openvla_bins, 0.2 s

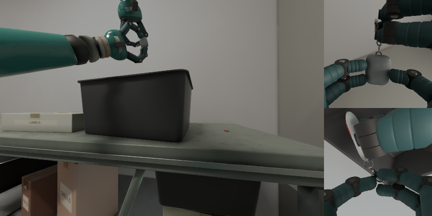R -114 -264 475, 6 88 48, -87 29 -41, 0, tips 0 -10 130, 12 7 131, -12 5 129. L -71 -256 432, 72 -42 55, -16 -87 -46, 29, tips 0 23 129, 12 -23 132, -12 -23 132. Camera 101, 0 -100 1

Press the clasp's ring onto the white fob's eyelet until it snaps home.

129 129 127 128 128 128 1 128 128 128 128 128 128 128 128 128 128 128 128 128 128 128 28 128 129 129 128 129 127 128 129 127
